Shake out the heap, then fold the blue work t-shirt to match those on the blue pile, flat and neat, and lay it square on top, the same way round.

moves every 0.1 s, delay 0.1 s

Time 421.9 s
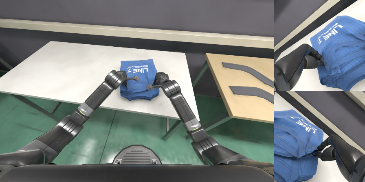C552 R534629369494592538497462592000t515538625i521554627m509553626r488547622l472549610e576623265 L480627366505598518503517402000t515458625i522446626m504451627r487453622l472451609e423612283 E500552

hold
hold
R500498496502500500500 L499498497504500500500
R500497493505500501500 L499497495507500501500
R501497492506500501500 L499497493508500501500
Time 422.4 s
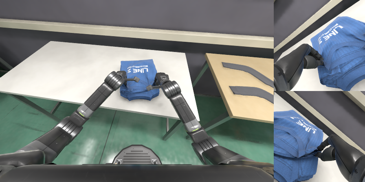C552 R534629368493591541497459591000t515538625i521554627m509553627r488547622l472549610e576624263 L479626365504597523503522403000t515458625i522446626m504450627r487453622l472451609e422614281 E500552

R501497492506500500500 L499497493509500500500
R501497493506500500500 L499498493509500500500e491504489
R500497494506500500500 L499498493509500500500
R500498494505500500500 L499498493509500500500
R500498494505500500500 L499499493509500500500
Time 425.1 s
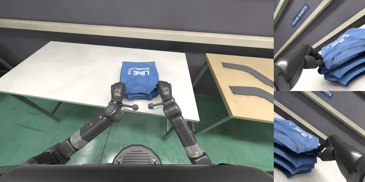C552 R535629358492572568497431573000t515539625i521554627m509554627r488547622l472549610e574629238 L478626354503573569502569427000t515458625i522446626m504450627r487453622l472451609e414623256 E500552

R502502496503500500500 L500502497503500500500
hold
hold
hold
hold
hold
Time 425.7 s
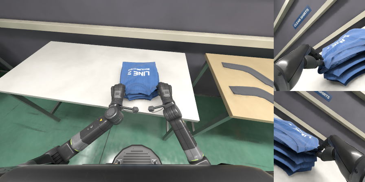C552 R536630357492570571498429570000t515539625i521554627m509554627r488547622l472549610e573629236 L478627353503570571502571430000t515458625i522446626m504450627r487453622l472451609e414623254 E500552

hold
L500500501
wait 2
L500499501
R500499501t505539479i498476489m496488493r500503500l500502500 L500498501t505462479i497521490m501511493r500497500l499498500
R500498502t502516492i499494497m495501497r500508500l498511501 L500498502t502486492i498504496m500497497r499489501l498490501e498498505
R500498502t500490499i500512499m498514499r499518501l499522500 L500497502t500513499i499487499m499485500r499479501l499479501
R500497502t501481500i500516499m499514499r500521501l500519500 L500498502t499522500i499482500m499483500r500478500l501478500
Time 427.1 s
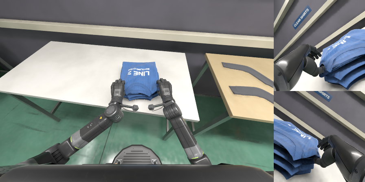C552 R536628358493570571498429570039t515520624i521574625m504573625r488573622l473575609e573629238 L478625355503570571502571430038t515480624i521427626m504427625r487427622l472425610e413622257 E500552

R500497502i500499500 L500497502
R500497502 L500497503
R500498503 L500497503
R500498503 L500498502
R500498502 L500498502
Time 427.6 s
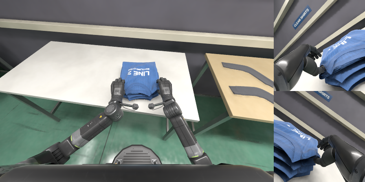C552 R536627360493570571497429570037t515520624i521572625m504573625r488573622l472575609e573629240 L478624356503570571502571430037t515479624i521427626m504427625r487427622l472425610e414622258 E500552

R500498501
hold
hold
hold
R502500496 L498499495
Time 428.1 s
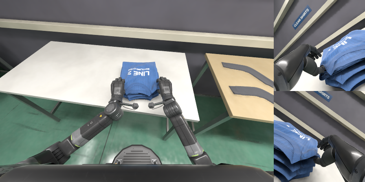C552 R536627360493570571497429570037t515520624i521572625m504573625r488573622l472575609e574629240 L478624356503570571502571430037t515479624i521427626m504427625r487427622l472425610e414622258 E500552

R505500492 L497498491
R507500490 L497498489
R507500490 L497498489
R508500491 L495499490
R508499492 L493498492
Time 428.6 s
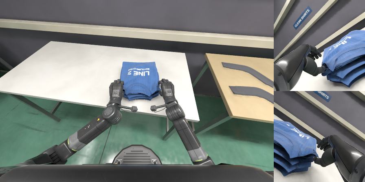C552 R539627355492570571498429570037t515521624i521572625m504573625r488573622l472575609e577628235 L476623351503570571502571430037t515479624i521427626m504427625r487427622l472425610e411622254 E500552

R508499493 L491498493
R508497494 L491497494
R509497494 L490497494
R510497494 L491497494
R509496494 L491498494e488495496
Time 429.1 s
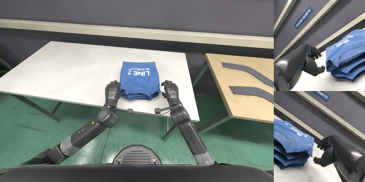C552 R544626351492570571498429570037t515521624i521572625m504573625r488573622l472575609e581627231 L471622347503570571502571430037t515479624i521427626m504427625r487427622l472425610e406620250 E500552

R509497494 L490497494
R509497494 L490497494
R509497495 L491497495
L494498497
hold
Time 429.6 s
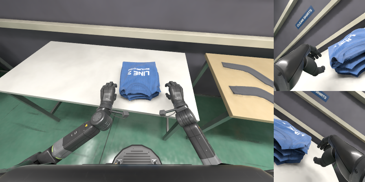C552 R548624348492570571497429570037t515521624i521572625m504573625r488573622l472575609e586625228 L466620344503570571502571430037t515479624i521427626m504427625r487427622l472425610e401617248 E500552

R500500501 L500500501
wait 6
Lt504498501i500496500
Lt527486499i501477499m500487503r500495500l500499499
Lt547465486i503455491m500461502r499477501l497490498
Lt546447469i504446480m500443492r497457495l493476494
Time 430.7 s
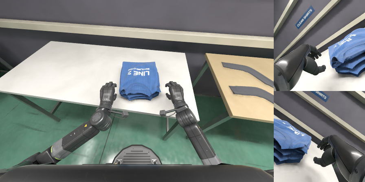C552 R548624348493570571497429570037t515521624i521572625m504573625r488573622l472575609e586625228 L466621344503570571502571430041t534471625i522412626m504418628r487423622l472425609e401618248 E500552

Lt520439457i504456475m501442478r496446483l491465487
Lt495451462i503477482m501465481r497459481l492469483
Lt486472479i502491491l496481486
Lt489489493i501496495m500491491r500490491l498491492
Lt493496499r500493492l499493493
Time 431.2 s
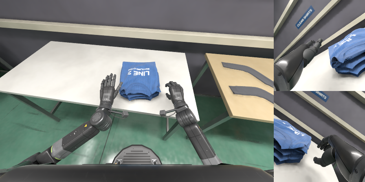C552 R548624348493570571498429570037t515521624i521572625m504573625r488573622l472575609e586625228 L466621344503570571502571430028t561399575i527359599m504352608r483362604l461383591e401618248 E500552

Rt504502500i500504500m500501500 Lt496499501
Rt528516498i501522499m499513503r499505501l500501500
Rt548537485i503545491m499540501r498525501l497509499 Lt500499500
Rt545555468i505554481m500557492r497545494l493522495
Rt518561457i504541478m501557478r496556480l490537484
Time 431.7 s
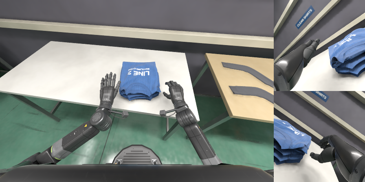C552 R548624348493570571498429570045t556545617i523608621m503602629r486591623l471581609e586625228 L466621344503570571502571430030t556397575i527357597m504347602r483355597l461377585e401618248 E500552

Rt491549462i502521484m501534481r497539481l491535479 Lt500500499
Rt487526479i501509492l495522483
Rt494509492i501507493m500508493r499509492 Lt499499500
Rt495503499m500506494r500507493l499504496
R499500507499500500500t496503499m500505495r500505495 L502501508499501500500
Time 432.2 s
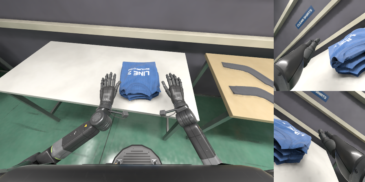C552 R548624348492570571498429570029t560602573i527642599m504650605r482642601l460621587e586625228 L466621344503570571502571430029t556396574i527357597m504347602r483355597l461377585e401617248 E500552

R495501519497499499500t496501501 L507503520497503501500t499500500
R492501528496498499500 L511504530496504501500t501501500
R492501531495498498500 L512504533495504501500t500501500
R492500530495498498500 L511504532495504502500e507495530
R491499528496498499500 L511504530496504502500e507493530
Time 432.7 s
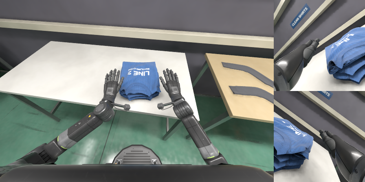C552 R545625360493575566494434575030t555604574i527643597m504653602r483645597l460623585e587624245 L471623356505575566497566425030t555396574i527357597m504347602r483355597l461377585e405617261 E500552

R491500528496498499500 L511504530496504501500t499499500
R492500528496497498500 L511504530496505501500
R492500528496497499500e502489535 L510504530496505501500t500499500
R491502529496498499500 L509504530496504501500
R490505530496497499500 L508505530497505501500
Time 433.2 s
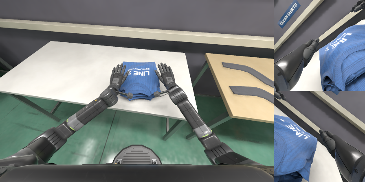C552 R540626375492580559489440579030t555604574i527643597m504653602r483645597l460623585e587620263 L477626373508580559489560421029t555396574i527357597m504347602r483355597l461377585e410612275 E500552

R490506530497497500500 L507507530497505500500t501500500
R490506529497497500500 L506507530497505500500t501501500
R489507528497497499500 L506506529497505501500e508485524
R490506529497497499500 L506506529497505501500t499500501e509484525
R490506529497497500500 L506506530497505500500t498499501e512484524
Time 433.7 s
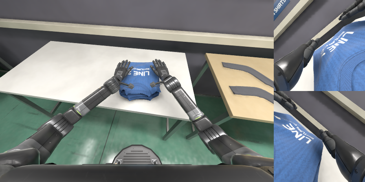C552 R535630391490584553484446582030t555604574i527643597m504653602r483645597l460623585e582613279 L481630389512584553480554418030t558397574i527357597m504347602r483355597l461377585e415605288 E500552

R490506530497497500500 L507507530497505500500t499500500e515483524
R490506529497497500500 L507507529497505501500t501500500e516481524
R492504522 L505504522t500500499e514484519
R496501510 L502500510499501500500t499500500e507492509
Le502498502
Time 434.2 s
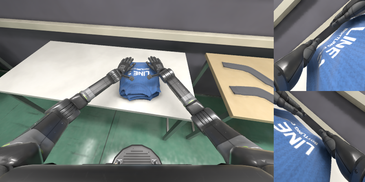C553 R530634405488587548480450584030t555604574i527643597m504653602r483645597l460623585e576606291 L484634403515587547473550417030t556396574i527357597m504347602r483355597l461377585e422597298 E500552

hold
R500498498500500500500
hold
hold
hold
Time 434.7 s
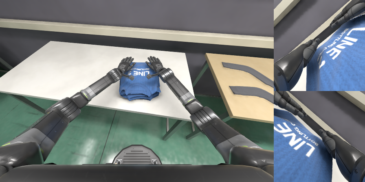C552 R530634405488587548480450584030t555604574i527643597m504653602r483645597l460623585e576606291 L484634403515587547473549417030t555396574i527357597m504347602r483355597l461377585e422597298 E500552

hold
R500497498 L500498498
R500497497
R500498498 L500499498
hold
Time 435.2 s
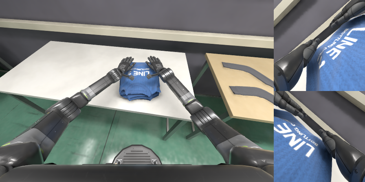C552 R530634405488587548480450584030t555604574i527643597m504653602r483645597l460623585e576606291 L484634403515587547473549417030t555396574i527357597m504347602r483355597l461377585e422597298 E500552

hold
R499502499 L500502499
R500505499 L500505499
R500507499 L500507499
R500507499 L500506499
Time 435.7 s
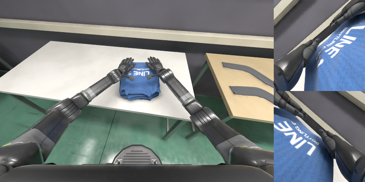C552 R530636405488587548480450584030t555604574i527643597m504653602r483645597l460623585e575606291 L484636403515587547473549417030t555396574i527357597m504347602r483355597l461377585e423598298 E500552

R500507499 L500506499
R500507499 L500506499
R500506499 L500507499
R500506499 L499507499
R500506500 L498506500
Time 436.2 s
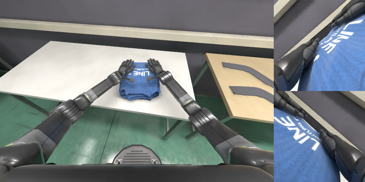C552 R530640405488587548480450584030t555604574i527643597m504653602r483645597l460623585e574607290 L484641403515587547473549417030t555396574i527357597m504347602r483355597l461377585e424600297 E500552

R500506501 L498506500
R500505501 L497506500
R500506501 L497506501
R500506501 L497505501
R500506502 L497505501
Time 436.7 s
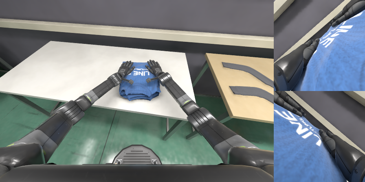C552 R530644406488587548480450584030t555604574i527643597m504653602r483645597l460623585e572607291 L483644404515587547473549417030t555396574i527357597m504347602r483355597l461377585e426601296 E500552

R500506502 L497506501
R500505501 L497505501
R500503500 L498503500
hold
hold
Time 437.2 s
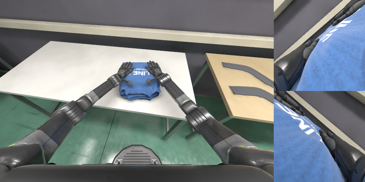C552 R530646407488587548480450584030t555604574i527643597m504653602r483645597l460623585e571607292 L481647405515587547473550417030t556396574i527357596m504346602r483355597l461377585e427601297 E500552

hold
hold
Lt501500500
hold
L500500500
hold
hold
Lt499500500
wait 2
Rt499500500
hold
R500497499t498501500 L499496499t499499500
R500488499t498501500 L499487499t498499500
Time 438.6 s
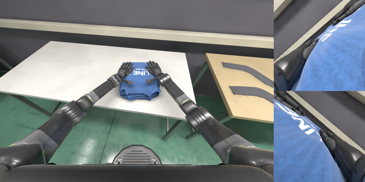C552 R530646407488587548480450584029t554604574i527643597m504653602r483645597l460623585e571607292 L481647405515587547473550417030t555396574i527357596m504346601r483355597l461377585e427601297 E500552

R500479499t497501500 L500478499t497499500
R500474500t498501500 L501474499t500500501
R501476496t502500500 L500476495t502501500
R501483487t503499500 L499483487500498500500
R502490478 L499490480500496500500e489508489
